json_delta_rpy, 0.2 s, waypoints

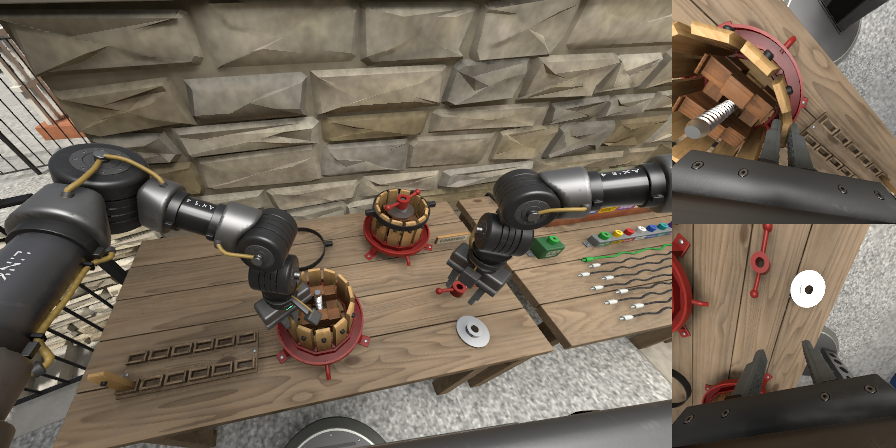R 400 -350 211, 0 1 -100, -83 -56 0, 50. L 393 71 173, 0 0 -100, -56 83 0, 11. Base. Camera 130 -9 774, 68 -8 -73, -12 -99 0

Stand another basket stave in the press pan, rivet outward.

{"right": {"position": {"x": -0.1, "y": 0.0, "z": 0.0}}, "left": {"position": {"x": 0.3, "y": 0.1, "z": -5.1}, "rotation": {"roll": 0.1, "pitch": 0.0, "yaw": 0.0}, "grip": 0.00}}
